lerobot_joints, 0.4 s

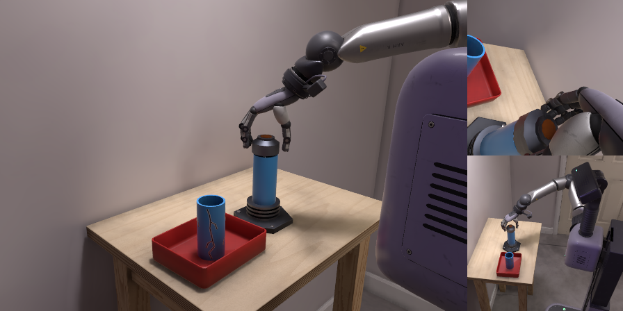R joints 138 60 42 117 99 40 -165, 485 -141 165, 0 0 -100, 82 58 0, 63, tips 13 2 105, 18 77 106, 4 77 106, -10 77 102. Torso joints 785. Base. Camera -56 356 380, 75 -58 -31, -61 -79 1
{"j1.pos": 138.0, "j2.pos": 59.7, "j3.pos": 41.8, "j4.pos": 117.0, "j5.pos": 98.7, "j6.pos": 40.1, "j7.pos": -164.6, "grip.pos": 78, "thumb_x.pos": 12.5, "thumb_y.pos": 1.6, "thumb_z.pos": 104.7, "index_x.pos": 18.0, "index_y.pos": 76.8, "index_z.pos": 105.7, "middle_x.pos": 3.7, "middle_y.pos": 76.8, "middle_z.pos": 105.8, "ring_x.pos": -10.4, "ring_y.pos": 76.9, "ring_z.pos": 102.2, "t1.pos": 785.2, "forward.pos": 0.0, "left.pos": 0.0, "turn_left.pos": 0.0}

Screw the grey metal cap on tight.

{"j1.pos": 137.9, "j2.pos": 59.6, "j3.pos": 42.0, "j4.pos": 116.8, "j5.pos": 98.9, "j6.pos": 40.2, "j7.pos": -164.9, "grip.pos": 55, "thumb_x.pos": 12.6, "thumb_y.pos": 12.6, "thumb_z.pos": 104.7, "index_x.pos": 18.0, "index_y.pos": 65.8, "index_z.pos": 105.7, "middle_x.pos": 3.7, "middle_y.pos": 64.8, "middle_z.pos": 105.8, "ring_x.pos": -10.4, "ring_y.pos": 64.9, "ring_z.pos": 102.2, "t1.pos": 785.2, "forward.pos": 0.1, "left.pos": 0.1, "turn_left.pos": 0.0}
